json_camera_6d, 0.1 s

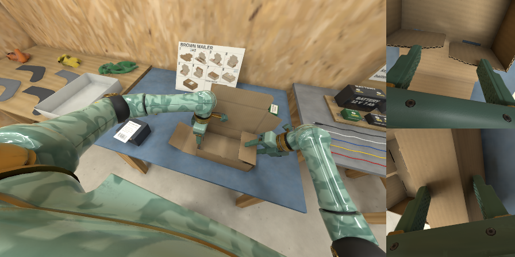R 266 88 575, -47 28 83, 80 53 27, 56. L 40 30 619, 1 59 81, -33 76 -56, 73. Base. Camera 599, 0 -60 -80
{"right": {"position": [0.266, 0.088, 0.575], "rotation": [0.367, -0.797, 0.480, 0.800, 0.533, 0.274], "gripper": 0.056}, "left": {"position": [0.040, 0.030, 0.619], "rotation": [0.945, 0.258, -0.200, -0.326, 0.764, -0.556], "gripper": 0.073}, "base": [0.000, 0.000, 0.000]}

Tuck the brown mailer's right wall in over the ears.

{"right": {"position": [0.263, 0.088, 0.580], "rotation": [0.395, -0.827, 0.401, 0.850, 0.494, 0.182], "gripper": 0.056}, "left": {"position": [0.038, 0.034, 0.624], "rotation": [0.946, 0.259, -0.196, -0.325, 0.766, -0.555], "gripper": 0.074}, "base": [0.000, 0.000, 0.000]}
